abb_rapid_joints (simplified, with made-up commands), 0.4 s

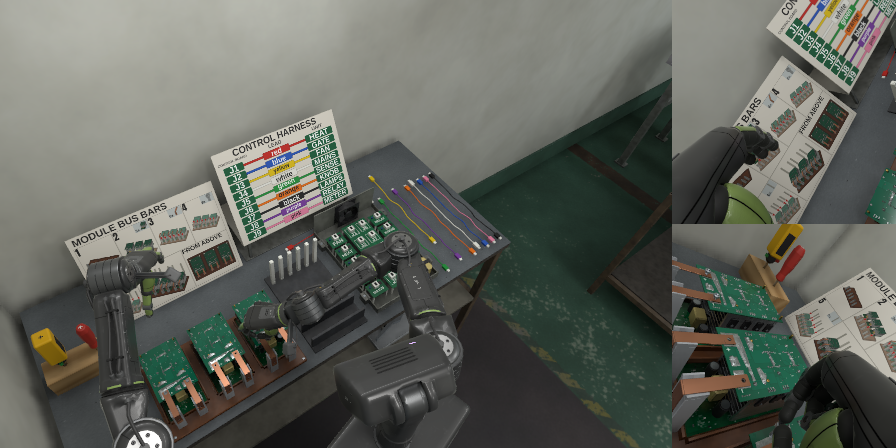R joints 80 44 -86 125 43 -63 59, 463 -60 132, 16 9 -98, 85 49 18, 0, tips 18 36 106, 19 54 108, 7 44 68, -10 41 60, -21 40 55. L joints 116 18 -93 51 113 -73 -11, 618 75 381, -1 0 -100, -70 71 0, 96, tips 15 22 118, 21 -115 119, 4 -115 120, -13 -116 116, -28 -113 96. Torso joints 403. Base. Camera -29 294 1339, 37 -51 -78, -77 -64 5
T_ROB_R: MoveAbsJ [79.9,44.2,-86.0,124.5,43.0,-63.0,59.3], v10, fine, tool0;
T_ROB_R: g_MoveTo 0.0;
T_ROB_R: Set_thumb [17.6,36.2,106.4];
T_ROB_R: Set_index [18.9,53.5,107.9];
T_ROB_R: Set_middle [6.8,43.8,67.6];
T_ROB_R: Set_ring [-9.9,41.4,60.2];
T_ROB_R: Set_little [-21.5,40.4,54.6];
T_ROB_L: MoveAbsJ [116.0,18.5,-93.1,51.0,113.4,-73.1,-10.8], v10, fine, tool0;
T_ROB_L: g_MoveTo 96.0;
T_ROB_L: Set_thumb [14.9,21.7,118.2];
T_ROB_L: Set_index [20.5,-114.7,118.8];
T_ROB_L: Set_middle [3.8,-115.4,119.9];
T_ROB_L: Set_ring [-12.6,-116.0,116.5];
T_ROB_L: Set_little [-28.1,-112.8,96.1];
Set_torso [403.5];
Set_base [0.0,0.0,0.0];

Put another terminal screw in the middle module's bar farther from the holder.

T_ROB_R: MoveAbsJ [80.5,26.4,-86.9,114.9,39.5,-69.0,65.4], v300, fine, tool0;
T_ROB_R: Set_thumb [17.7,38.0,105.7];
T_ROB_R: Set_index [18.9,51.6,106.7];
T_ROB_R: Set_middle [6.8,43.9,67.1];
T_ROB_R: Set_ring [-9.8,41.5,60.3];
T_ROB_R: Set_little [-21.1,40.4,54.9];
T_ROB_L: MoveAbsJ [116.1,18.4,-93.0,50.9,113.5,-73.3,-10.8], v10, fine, tool0;
T_ROB_L: Set_thumb [14.8,21.6,118.2];
T_ROB_L: Set_middle [3.8,-115.1,120.5];
T_ROB_L: Set_ring [-12.6,-116.2,116.4];
T_ROB_L: Set_little [-28.1,-113.0,96.4];
Set_torso [402.4];
